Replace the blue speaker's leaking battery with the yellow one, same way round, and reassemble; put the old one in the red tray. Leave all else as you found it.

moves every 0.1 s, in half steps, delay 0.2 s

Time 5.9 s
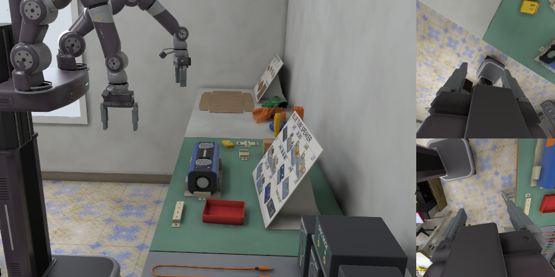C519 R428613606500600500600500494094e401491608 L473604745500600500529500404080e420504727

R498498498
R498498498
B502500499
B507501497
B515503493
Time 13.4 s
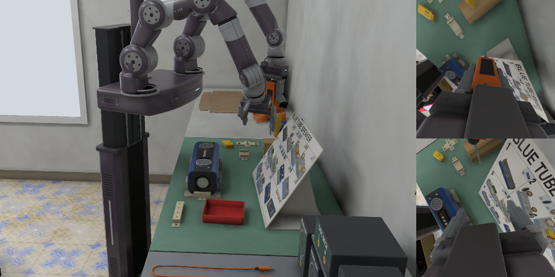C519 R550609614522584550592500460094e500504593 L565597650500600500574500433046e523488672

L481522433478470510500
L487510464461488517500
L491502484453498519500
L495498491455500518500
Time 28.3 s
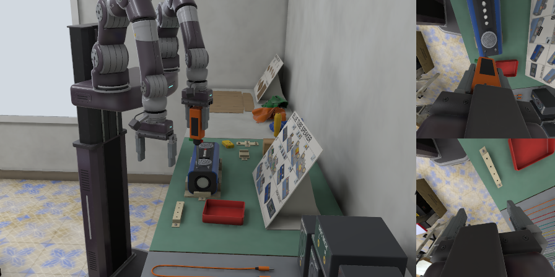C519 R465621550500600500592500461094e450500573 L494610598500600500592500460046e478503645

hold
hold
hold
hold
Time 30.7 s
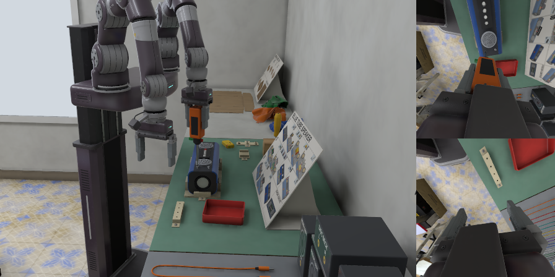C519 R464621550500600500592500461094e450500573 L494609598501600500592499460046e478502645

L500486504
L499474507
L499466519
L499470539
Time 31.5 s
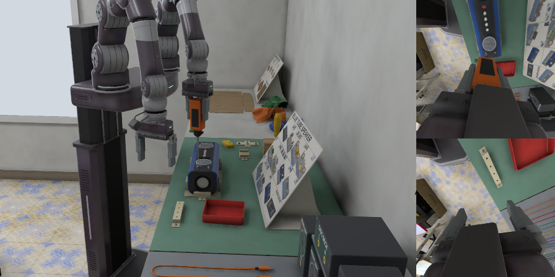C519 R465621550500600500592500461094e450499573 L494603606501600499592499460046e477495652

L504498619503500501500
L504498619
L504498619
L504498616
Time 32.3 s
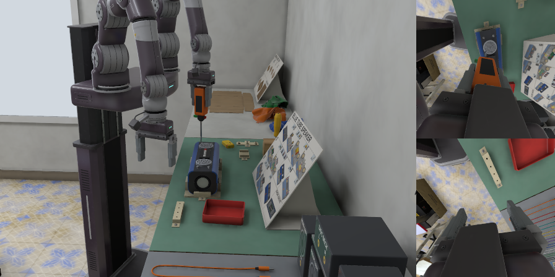C519 R465621550500600500592500461094e450500573 L497603652500600499592499460046e478483678

L499514519
hold
hold
hold
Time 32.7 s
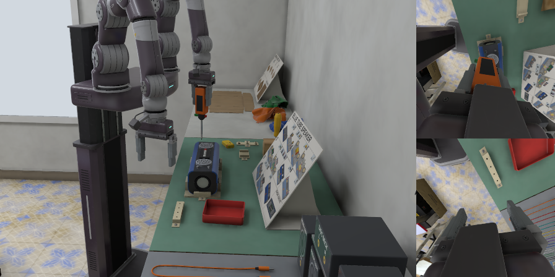C519 R465621550500600500592500461094e450500573 L498606663500600500592500460046e480483681

hold
L503502496
L504508491498500501500
L502512495
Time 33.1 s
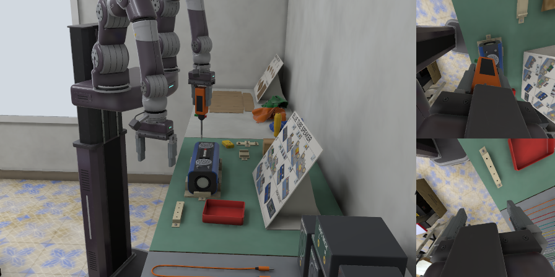C519 R465621550500600500592500461094e450500573 L498606663501600500592500460046e480483681

L499514498
L498514501
L499512503
hold
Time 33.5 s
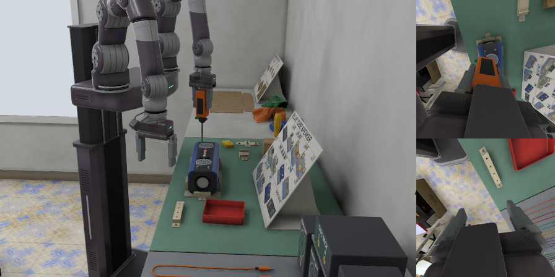C519 R465621550500600500592500461094e450500573 L498609661500600500592500460046e482485678

hold
hold
hold
hold
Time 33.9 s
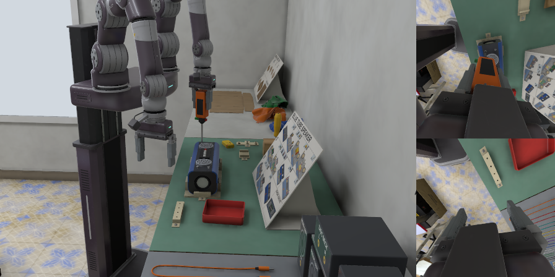C519 R464621550500600500592500461094e450500573 L498609661500600500592500460047e483485678

L500510504
hold
hold
hold
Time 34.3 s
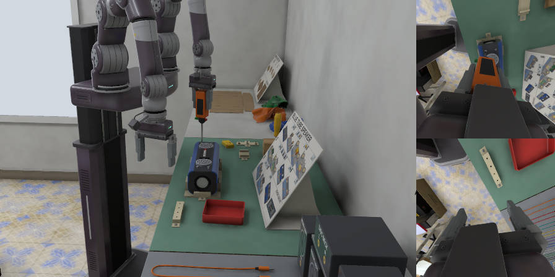C519 R464621550500600500592500461094e450500573 L498609661500600500592500460047e483485678

L500510504
hold
L500508504
hold
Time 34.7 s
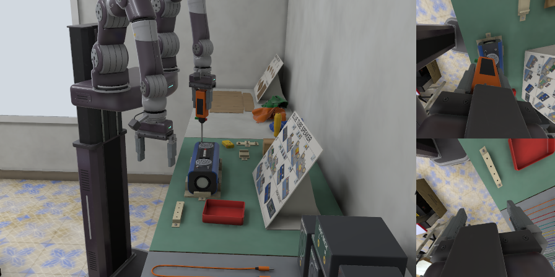C519 R464621550500600500592500461094e450500573 L498609661500600500592500460047e483485678

hold
hold
hold
hold
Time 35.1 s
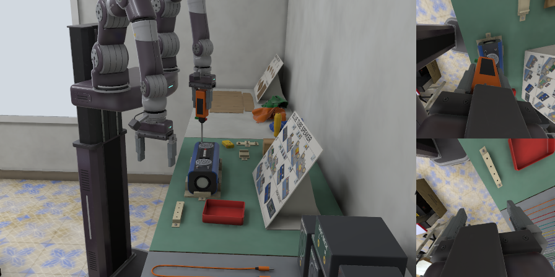C519 R464621550500600500592500461094e450500573 L498609661500600500592500460047e482485678

hold
hold
hold
L499508503
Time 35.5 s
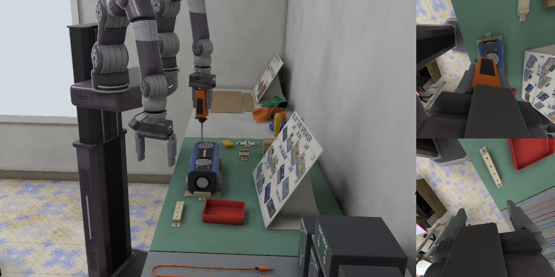C519 R464621550500600500592500461094e450500573 L498609661500600500592500460047e482485678

hold
hold
L500510504
hold
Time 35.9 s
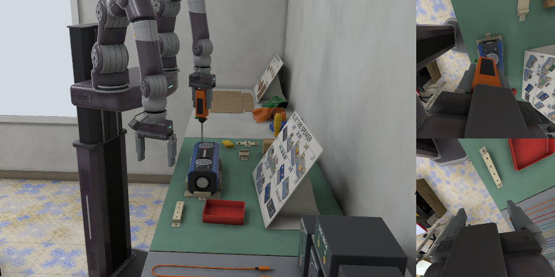C519 R464621550500600500592500461094e450500573 L498609661500600500592500460046e482485678

hold
L500508504
hold
hold
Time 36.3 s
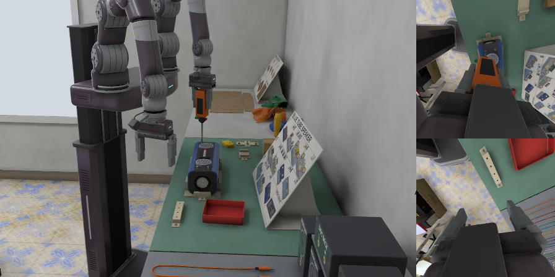C519 R464621550500600500592500461094e450500573 L498609661500600500592500460046e482485678

hold
hold
hold
L499510503
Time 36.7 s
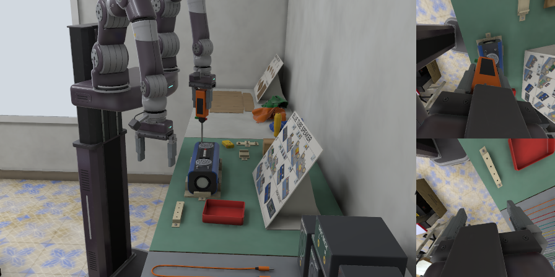C519 R464621550500600500592500461094e450500573 L498609661500600500592500460046e482485678

hold
hold
L500508504
hold
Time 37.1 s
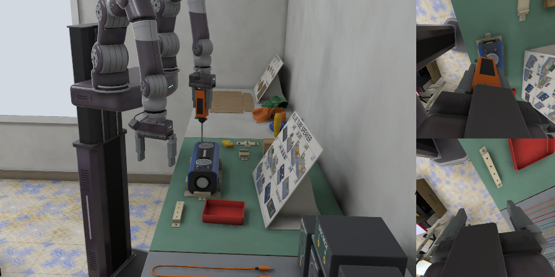C519 R464621550500600500592500461094e450500573 L498609661500600500592500460046e482485678

hold
hold
hold
L500504504
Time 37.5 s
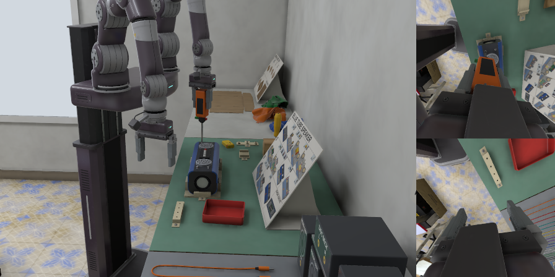C519 R464621550500600500592500461094e450500573 L498609661500600500592500460046e482485678

L500498504
L499486503
L504476503
L522478506
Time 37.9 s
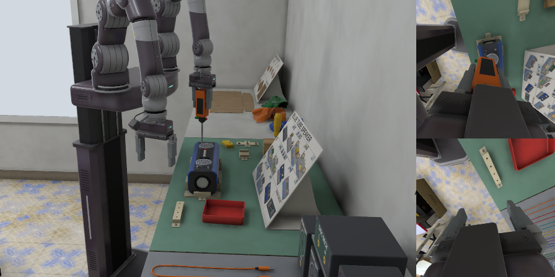C519 R465621550500600500592500461094e450500573 L498609661500600500592500460046e482485679

L542490509
L549498507
L544500506
L527498503
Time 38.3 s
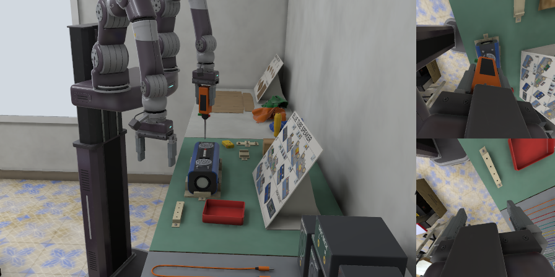C519 R464620550500600500592500461094e450500573 L503605662500600499592500460046e482483681

hold
L497498504
hold
L499498503
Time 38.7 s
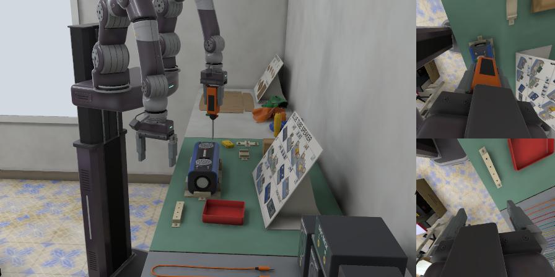C519 R465621550500600500592500461094e450500573 L509606662500600500592500460046e486484681

hold
hold
hold
L494502494502500499500
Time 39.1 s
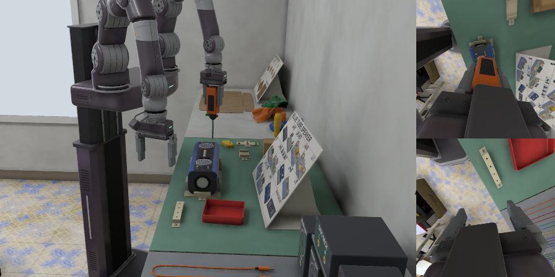C519 R465621550500600500592500461094e450500573 L509606662500600500592500460046e486485681

L493508488
L494512489
L498512496
L498512501
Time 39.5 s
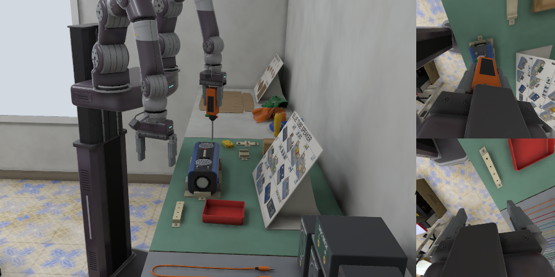C519 R465621550500600500592500461094e450500573 L508607661500600501592500460046e486485680

L497512504
hold
hold
hold
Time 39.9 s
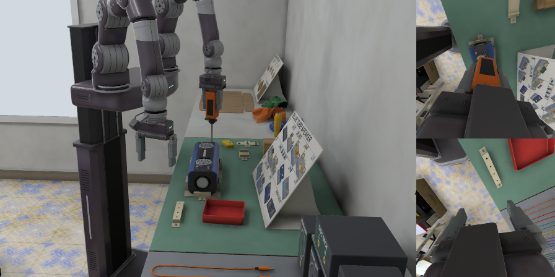C519 R465621550500600500592500461094e450500573 L508610660500600501592500460046e488487678

hold
hold
L499506503
L499508503
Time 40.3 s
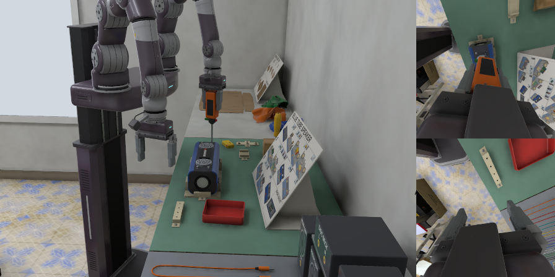C519 R465621550500600500592500461094e450500573 L508610660500600501592500460046e488487678

hold
hold
hold
hold
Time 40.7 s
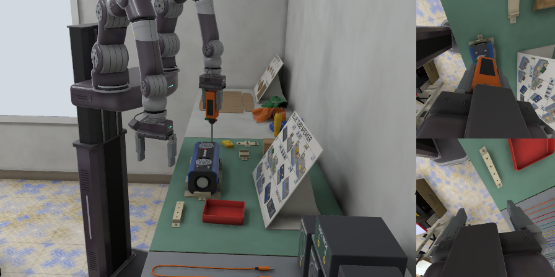C519 R464621550500600500592500461094e450500573 L508610660500600501592500460047e488487678

hold
hold
hold
hold
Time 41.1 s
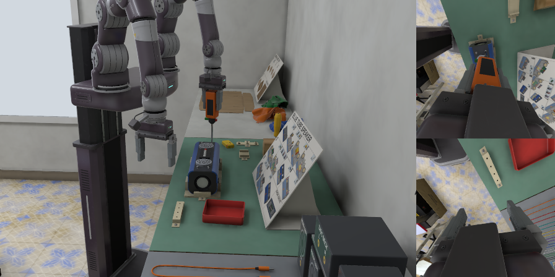C519 R464621550500600500592500461094e450500573 L508609660500600501592500460047e488487678

L500508504
hold
hold
hold
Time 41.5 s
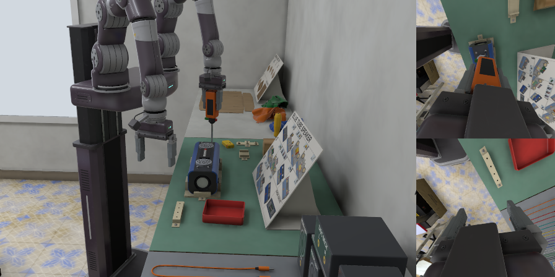C519 R464621550500600500592500461094e450500573 L508609660500600501592500460047e488487678

hold
hold
hold
hold
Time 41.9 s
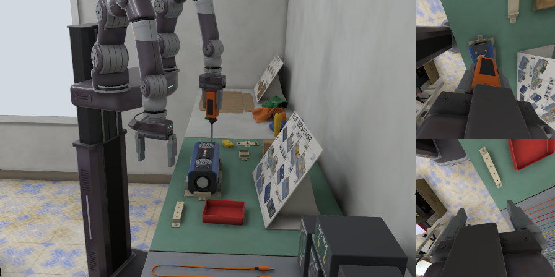C519 R464621550500600500592500461094e450500573 L508609660500600501592500460047e488487678

hold
L500508504
hold
hold
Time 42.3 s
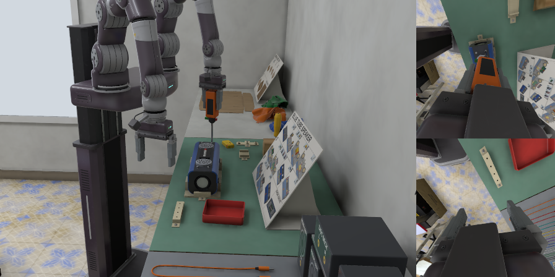C519 R464621550500600500592500461094e450500573 L508609660500600501592500460046e488487678

L499510503
hold
hold
hold
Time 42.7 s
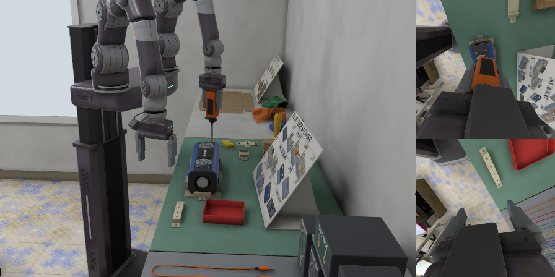C519 R464621550500600500592500461094e450500573 L508609660500600500592500460046e488487678

hold
L500504504
L500496504
L499484503
